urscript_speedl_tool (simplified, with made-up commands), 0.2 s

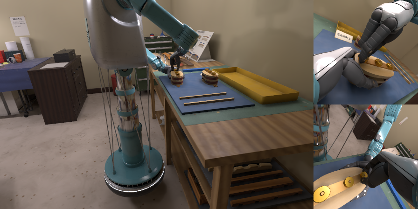R 110 319 1264, 0 100 0, -61 0 79, 8, tips 8 30 123, 17 62 125, 7 45 63. L 114 365 1230, 10 31 -95, -99 -6 -12, 70, tips 16 -4 124, 22 -91 126, 5 -88 125. Base. Camera 1266, -2 41 91, 100 5 0

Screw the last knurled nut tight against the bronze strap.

right: speedl(in_tool([0.000, 0.000, 0.000, 0.00, 0.00, 0.00]), a=5)
right: rq_move(255)
right: set_thumb([-0.070, -0.129, 0.081])
right: set_index([-0.020, 0.106, 0.061])
right: set_middle([0.000, 0.000, 0.000])
left: speedl(in_tool([0.000, 0.000, 0.000, 0.00, 0.00, 0.00]), a=5)
left: rq_move(108)
left: set_thumb([0.000, 0.037, 0.009])
left: set_index([0.000, -0.021, 0.001])
left: set_middle([0.000, -0.011, 0.004])
set_base([0.000, 0.000, 0.00])
